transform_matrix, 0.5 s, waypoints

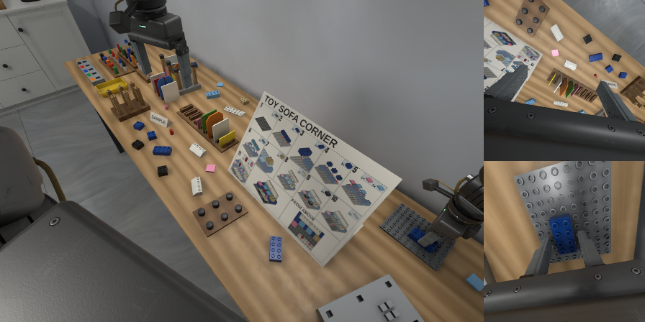R 599 -266 42, 0 0 -100, 93 -36 0, 43. L 461 435 383, 0 0 -100, 0 100 0, 110. Base. Head 30 49. Camera 119 39 648, 57 33 -75, 50 -87 0
right matrix: 0.363 0.932 -0.004 0.599 0.932 -0.363 0.002 -0.266 0.001 -0.004 -1.000 0.042; gripper: 0.043
left matrix: -1.000 -0.001 -0.001 0.461 -0.001 1.000 0.000 0.435 0.001 0.000 -1.000 0.383; gripper: 0.110
base: 0.000 0.000 0.000
head: 0.524 0.849

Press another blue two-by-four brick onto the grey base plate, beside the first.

right matrix: 0.373 0.928 0.002 0.553 0.928 -0.373 -0.001 -0.247 0.000 0.002 -1.000 0.162; gripper: 0.050
left matrix: -1.000 -0.001 0.000 0.460 -0.001 1.000 0.000 0.435 0.000 0.000 -1.000 0.383
base: 0.000 0.000 0.001
